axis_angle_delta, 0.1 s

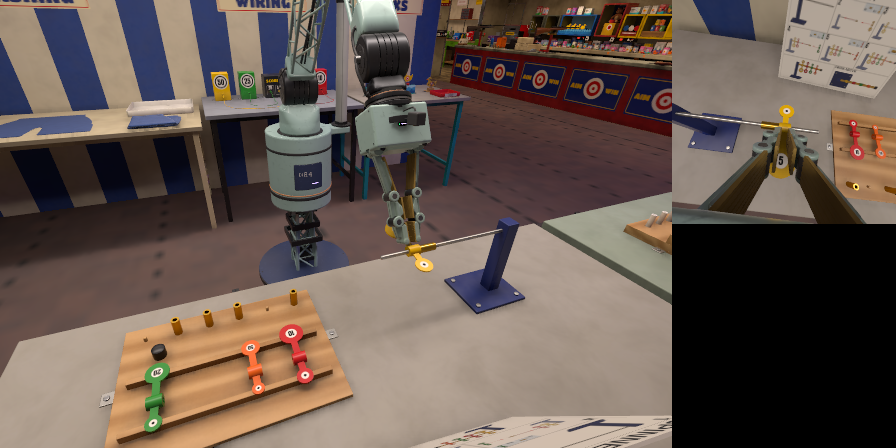R 971 -46 189, 48 -1 -87, -1 -100 0, 11. Camera 1449 -385 547, -80 31 -52, 36 93 1

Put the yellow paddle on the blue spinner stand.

position: -0.1 4.9 0.0; rotation: 0.77 -0.17 0.61 0.3; gripper: 0.0
